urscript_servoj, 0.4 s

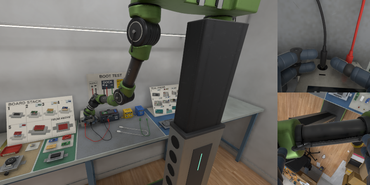R joints 62 56 129 -1 111 1, 169 -382 1563, -20 37 -91, 40 -82 -42, 126, tips 0 -75 146, 12 74 147, -12 74 147. L joints 27 16 59 -41 -62 -101, 497 502 880, 1 0 -100, 0 100 0, 20, tips 0 19 129, 12 -18 130, -12 -20 130. Torso joints 832. Base. Camera -510 480 1525, 87 -35 -35, -37 -93 2
servoj([1.0857, 0.9688, 2.2561, -0.0191, 1.9287, 0.0185]) # right
rq_move(0) # right
set_thumb([0.000, -0.075, 0.146]) # right
set_index([0.012, 0.074, 0.147]) # right
set_middle([-0.012, 0.074, 0.147]) # right
servoj([0.4699, 0.2846, 1.0373, -0.7089, -1.0735, -1.7660]) # left
rq_move(214) # left
set_thumb([0.000, 0.019, 0.129]) # left
set_index([0.012, -0.018, 0.130]) # left
set_middle([-0.012, -0.020, 0.130]) # left
set_torso([0.832])
set_base([0.000, 0.000, 0.0000])

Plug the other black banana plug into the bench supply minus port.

servoj([0.4728, 0.2913, 1.0117, -0.7087, -1.0620, -1.7648]) # left
rq_move(208) # left
set_thumb([0.000, 0.020, 0.130]) # left
set_middle([-0.012, -0.022, 0.130]) # left
